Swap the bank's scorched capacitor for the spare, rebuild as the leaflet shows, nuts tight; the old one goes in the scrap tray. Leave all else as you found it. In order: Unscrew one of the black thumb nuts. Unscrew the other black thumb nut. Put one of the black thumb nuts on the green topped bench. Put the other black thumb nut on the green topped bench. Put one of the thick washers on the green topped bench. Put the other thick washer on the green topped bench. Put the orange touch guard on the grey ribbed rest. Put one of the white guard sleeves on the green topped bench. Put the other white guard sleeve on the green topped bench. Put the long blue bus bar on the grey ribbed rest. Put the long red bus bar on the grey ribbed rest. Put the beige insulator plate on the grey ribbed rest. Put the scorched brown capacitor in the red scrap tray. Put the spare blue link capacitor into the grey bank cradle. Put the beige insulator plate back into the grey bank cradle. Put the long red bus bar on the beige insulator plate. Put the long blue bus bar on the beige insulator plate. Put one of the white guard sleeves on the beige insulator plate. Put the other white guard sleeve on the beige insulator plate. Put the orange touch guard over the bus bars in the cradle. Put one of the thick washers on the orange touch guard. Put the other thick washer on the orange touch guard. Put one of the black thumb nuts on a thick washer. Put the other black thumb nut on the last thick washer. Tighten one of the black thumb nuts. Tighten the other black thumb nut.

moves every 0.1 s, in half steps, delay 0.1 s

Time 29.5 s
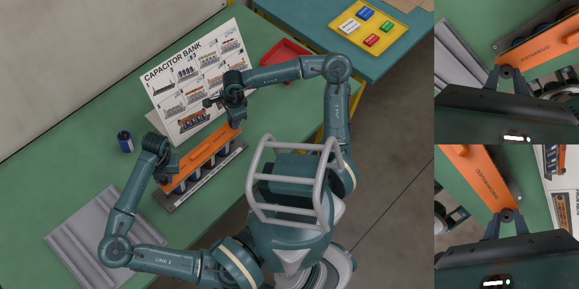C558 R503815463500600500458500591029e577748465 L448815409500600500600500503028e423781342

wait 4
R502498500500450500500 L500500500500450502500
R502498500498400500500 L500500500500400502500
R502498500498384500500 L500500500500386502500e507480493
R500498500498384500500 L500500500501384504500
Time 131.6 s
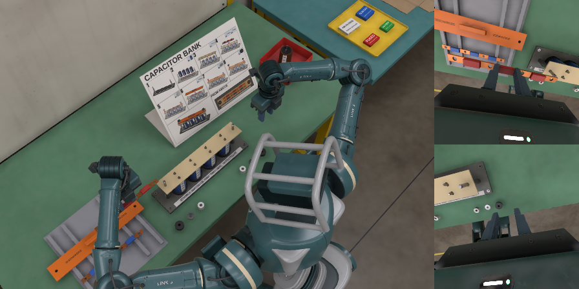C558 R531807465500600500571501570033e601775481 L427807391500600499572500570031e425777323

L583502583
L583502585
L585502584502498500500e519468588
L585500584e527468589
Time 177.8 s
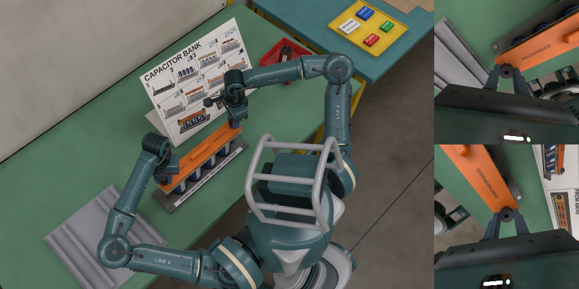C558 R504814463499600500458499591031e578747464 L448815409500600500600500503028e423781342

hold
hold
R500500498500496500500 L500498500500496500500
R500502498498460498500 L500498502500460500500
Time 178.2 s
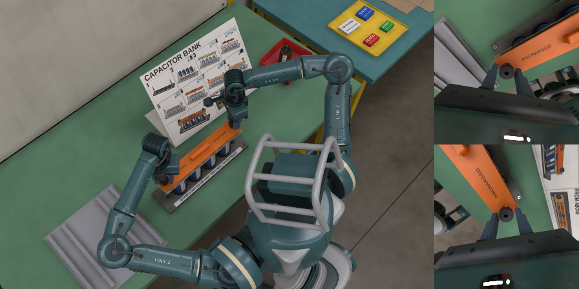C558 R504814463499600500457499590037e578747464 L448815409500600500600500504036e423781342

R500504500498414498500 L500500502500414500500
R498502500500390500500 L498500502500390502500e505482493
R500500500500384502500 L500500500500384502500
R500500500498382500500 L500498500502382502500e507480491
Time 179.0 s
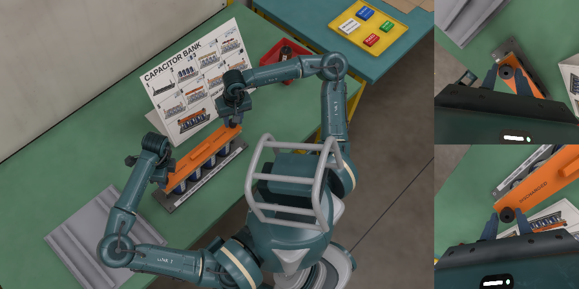C558 R504814463499600500414500450037e578760476 L448815409500600500489500599036e426773339

R500500500500382500500e494524517 L500500500500382502500e511478494
R500500500498384500500 L500500500500382502500
R500500500498384500500 L500500500502384502500
R500500502500384500500e494522513 L500500500502384502500e513476492
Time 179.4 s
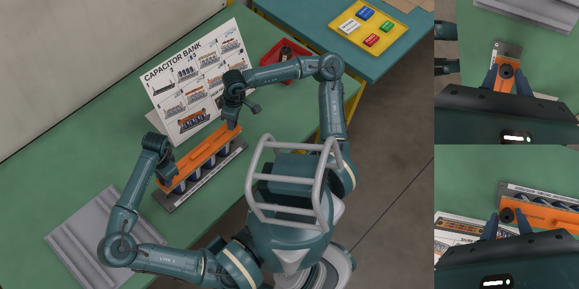C558 R504814463500600500485500401037e577766480 L448815409500600500415500553036e428769338

R500500500500382500500 L500500500500384502500
R500500498498382500500 L502498500500382502500
R500500500498384500500e494522511 L500500500502382502500e515474494
R500500500498384500500 L498500500502384502500
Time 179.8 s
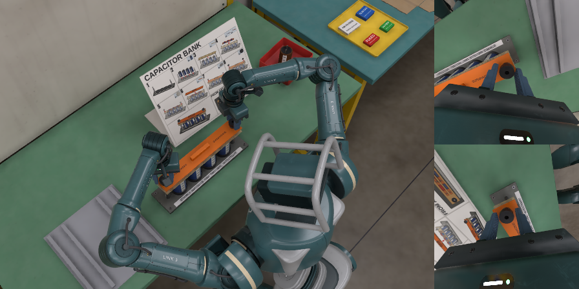C558 R504814463500600500568500426037e575771483 L448815409500600500406500467036e431763337

R502500498500382500500 L500498500500384502500
R500500500500382500500e495518507 L500500500500384502500e522472497
R500500500498384500500 L500500500502382502500
R500500500498384500500 L502498498502382502500
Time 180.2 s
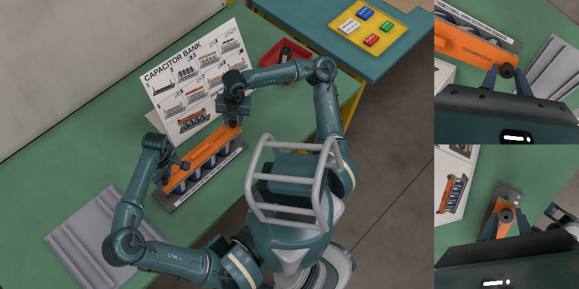C558 R504814462500600500600500506037e574776485 L448815409500600500466500406036e435758336

R498500502500384500500e493518507 L500500500500384502500
R500500500500382500500 L500500500500384502500e514482500
R500500498498382500500e498504502 L500500500500384502500
R500500500498384500500e500500500 L500500500500384502500
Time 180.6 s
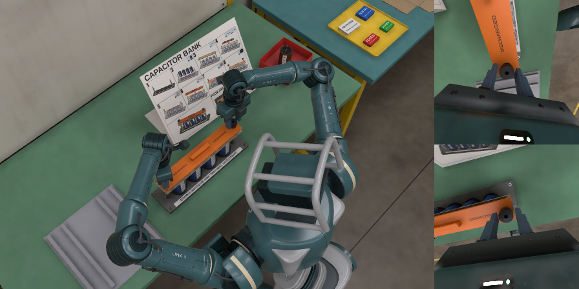C558 R504814462500600500557500582037e573779486 L448815409500600500552500414036e439753336

R500498502500386500463 L500498500502386502464
R500500500500422500500 L500498500502422502500
R500500498500470500500 L500500500500470500500
hold
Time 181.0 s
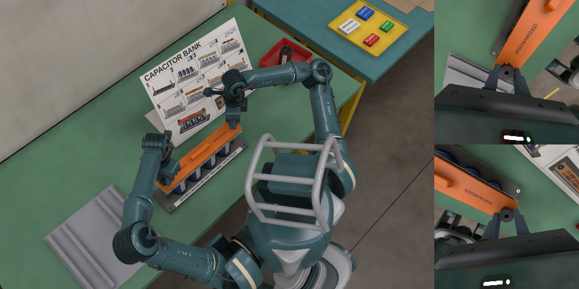C558 R504814462500600500504500600029e572780486 L448814409500600500590500456028e443749336

hold
hold
R500502500500550500500e505486495 L500500500500550500500
R500502500500600500500 L500500500500600498500
R500502500502616500500 L500500500498616498500
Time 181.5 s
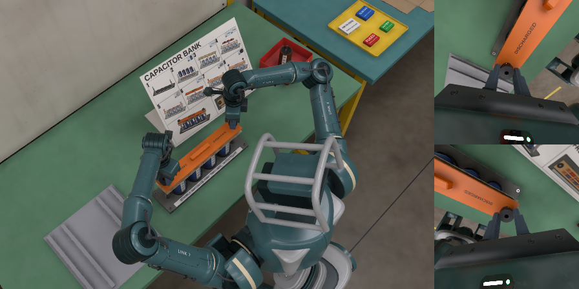C558 R504814462500600500530500595029e573778486 L448814409500600500575500434028e440752335

R500502502502616500500e507478493 L500500500498616498500
R500502502502616498500 L500500502497616496500
R500502502502618498500 L500500502498616498500
R502502502502618498500e506476489 L500500502498616498500e483526507
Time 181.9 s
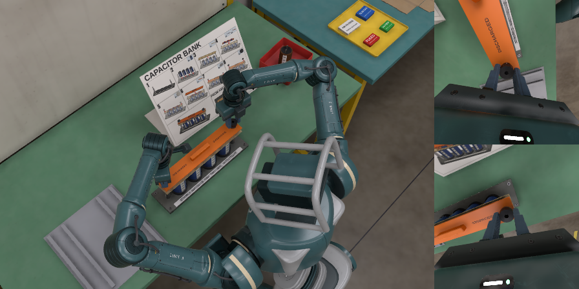C558 R503814462499600499593501537029e574774484 L448815409500600501497501400028e434759336

R502502502502618498500 L498500502498618498500
R502502502502616498500 L498500502498618498500
R502502502502616498500e506474487 L498500502498616498500e485522508
R502502502502618498500 L498500502498616500500
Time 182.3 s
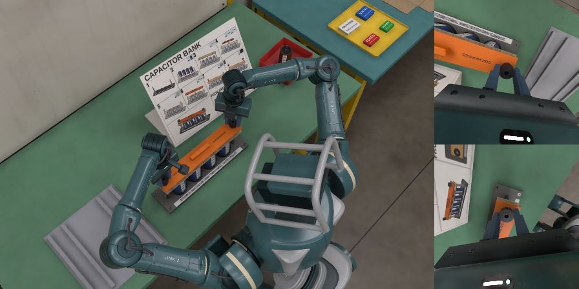C558 R503814462499600500587501451029e576769482 L448815409501600500420501440028e430765337

R502502502502618498500 L498500502498618500500
R502502502499618496500e504472483 L498500502498618498500e489522508
R504502501499616496500 L500500502500616498500
R504502501500616498500 L500500502500616498500
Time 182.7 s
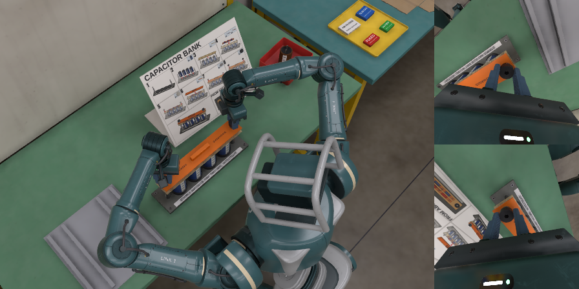C558 R503814462499600500516500401029e577763478 L448815409500600500403500525028e427770338

R504502501500618498500e503472481 L500500502498618498500e491520507
R504502501499618496500 L500500502498618498500
R504502499500618498500 L500500502497616496500
R504502499500616498500e500470476 L500500502497616496500e493518509
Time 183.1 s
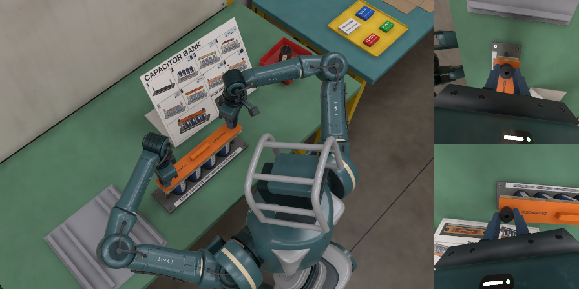C558 R503814463499600500433499425029e578758474 L448815409499600501458499591028e425775339

R504502499499616496500 L500500502498618498500
R502502500500618498500 L500500502498618498500
R502502500500618498500e497480482 L500500502496616499500e496516511
R502502500499616496500e497490490 L500500502496616501500
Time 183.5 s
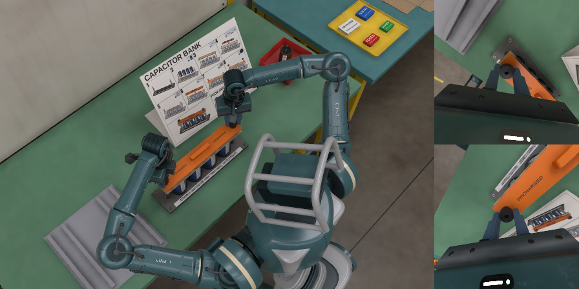C558 R503814463499600500400499505029e579752469 L448815409500600501544499590028e423779341

R502502500500616498500e497494494 L500500502498618500500e499504506
R502502500500618498500 L500500502498618500500e501498504
R502502500499610496510 L500500502498610500510
R500502500499568496508 L500500502498568500508
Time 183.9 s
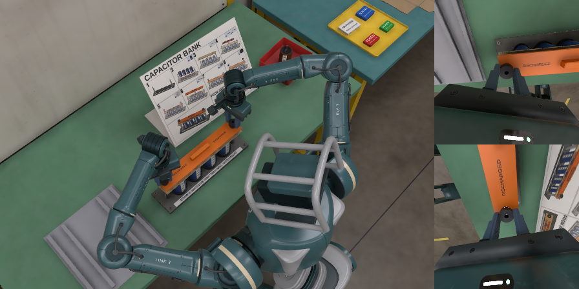C558 R504814463499600500441499581030e578748466 L448815409500600501597499523028e423781342

L500500502498524500500
R500498500 L500500500
hold
hold
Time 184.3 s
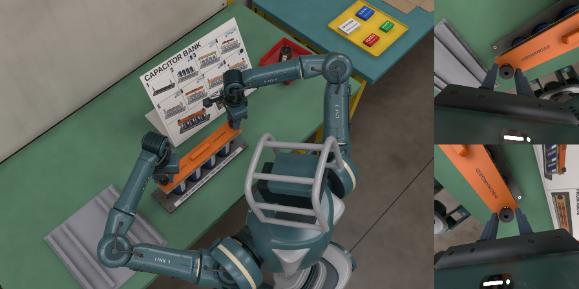C558 R504814463500600500457500590037e578747465 L448815409500600500600500502036e423781342

hold
R500500500500450502500 L500500500500450500500e505486495
R500500500500402502500 L500500500500400502500
R500500500498386500500 L500500500500384502500
R500500500498384500500 L500500500502384502500e507480491
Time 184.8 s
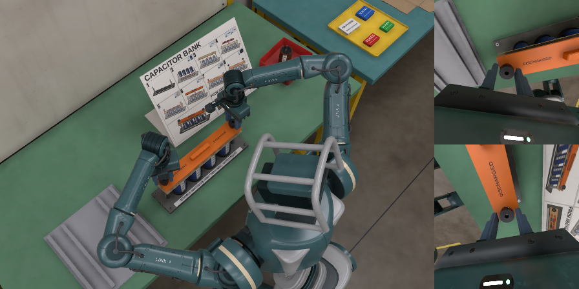C558 R504814463500600500421500561037e578753470 L448815409500600500587500548036e424778341

R500502500500382500500 L500500500502382502500
R500500500500382500500 L502500500502382502500e509478493
R500500500498384500500e497524521 L500500500500384500500
R500500500498384500500 L500500500500384500500
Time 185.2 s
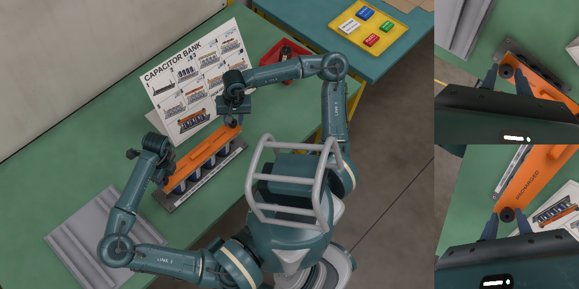C558 R504814463500600500403500476037e578759476 L448815409500600500517500599036e426773339

R500500500500382500500 L500500500502384502500
R500502500500382500500 L500500500502384502500e511478492
R500502500498384500500 L500500500500382502500
R500500500498384500500e498522512 L500500500500382502500
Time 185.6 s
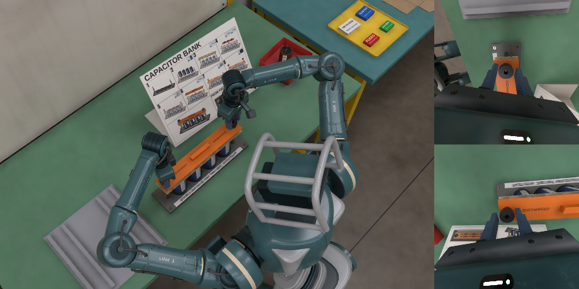C558 R504814463500600500458500409037e576766480 L448815409500600500434500575036e428769338

R500500500498384500500 L500500500502384502500
R500500500498382502500 L500500500502384502500e515474492
R500500500498382500500 L500500500500382502500
R500500500500384500500e493518509 L500498500500382502500
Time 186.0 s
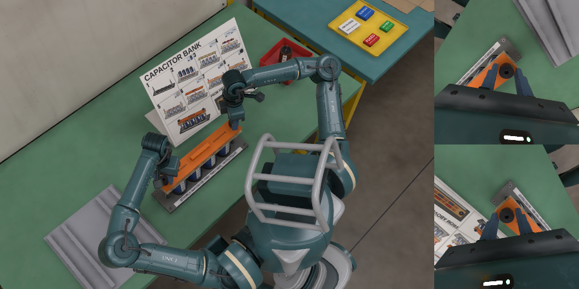C558 R504814463500600500544500410037e575771483 L448815409500600500400500496036e431763337

R500500500500384500500 L500500500502384502500
R500500500498382500500 L500500500502384502500e521472495
R500500500498382500500 L500500500500384502500
R500500500498384500500e495518507 L500498500500382502500
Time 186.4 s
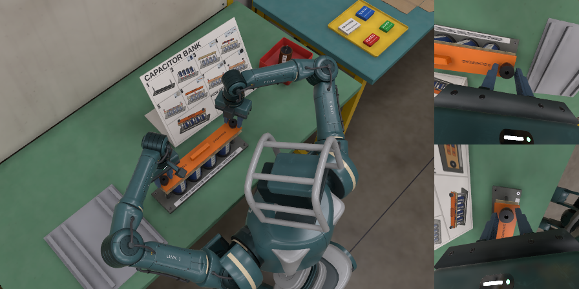C558 R504814463500600500598500478037e574776485 L448815409500600500440500420036e435758336

R500500500500384500500 L500500500500382502500
R500500500500384500500 L500500500502384502500e512484498
R500502500498382500500e497508505 L500500500502384502500e500498498
R500502500498382500500e502498500 L500500498500382502500
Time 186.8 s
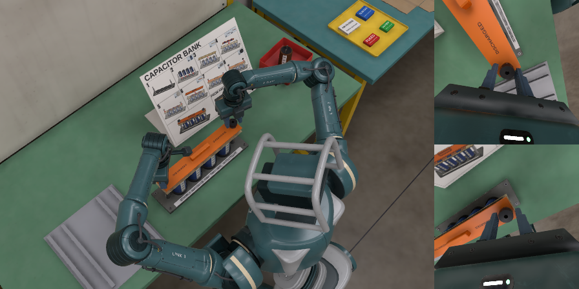C558 R504814463500600500579500562037e573779486 L448815410500600500525500403036e438754336

R500500500500384500500 L500500500500382502500
R500498500500392500463 L502498502500392502464
R500500500500432500500 L500500500500434500500
R500500500500476500500 L500500498500476500500
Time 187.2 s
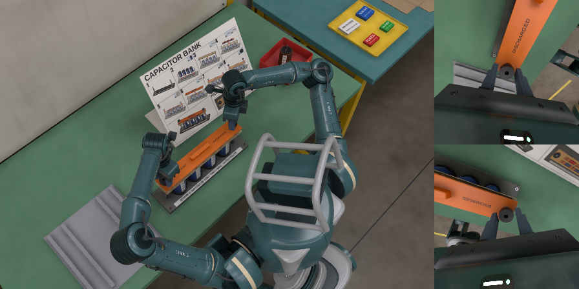C558 R504814463500600500509500600030e572781487 L448815410500600500588500452029e442750336

hold
hold
hold
R500500500500550500500e507484495 L498502498500552500500
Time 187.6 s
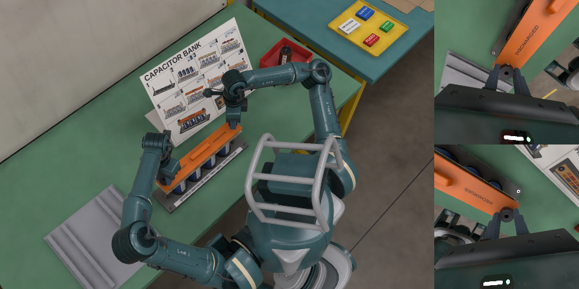C558 R504814462500600500504500600028e572781487 L448815410500600500590500457028e442749336

R500500500500600500500 L498502498500602498500
R500502500502618500500 L498502500500616498500
R500502502502618500500e509478493 L498502500498618498500
R500502502502618498500 L498502500498618498500
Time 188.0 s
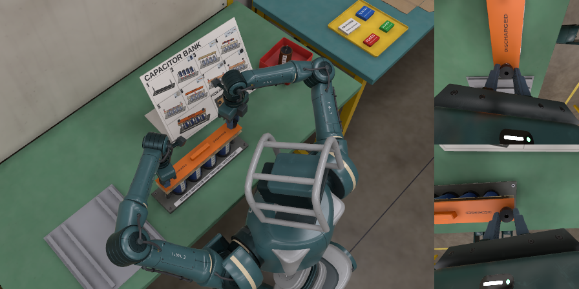C558 R504814462499600500575501566028e574777485 L449815409500600500530500405028e436756336

R500502502502618498500 L498502500498618498500
R500500502502618498500e506476489 L498502500498618498500
R502500502502616498500 L496500503498620498500
R502500502502616498500 L496500503498620498500e485522508
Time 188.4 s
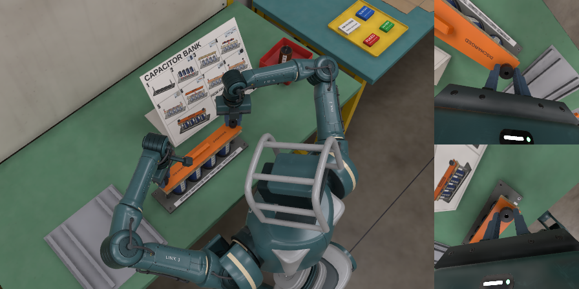C558 R503814462499600499598501482028e575772483 L448815409500600500445501417028e431763336

R502500502502618498500 L498500502498618500500
R502500502502618498500e504472485 L498500502500618500500
R502502502502618498500 L499500504500618498500
R502502502500618498500 L499500504500618498500
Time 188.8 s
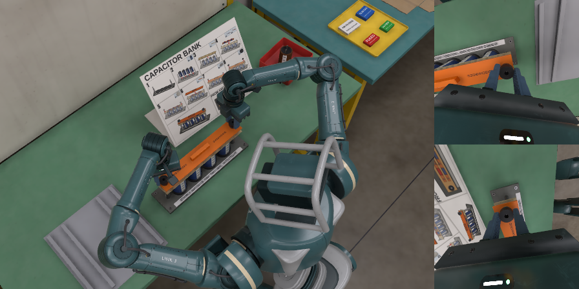C558 R503814462499600500548501412028e577767481 L448815409500600500400500490028e428768338

R504502501500616498500e504472483 L499500504500620498500e489520506
R504502501499616496500 L501500504500620498500
R504502501499618496500 L501502504500618498500
R504502499500618498500e503470479 L501500504497618496500e491520507
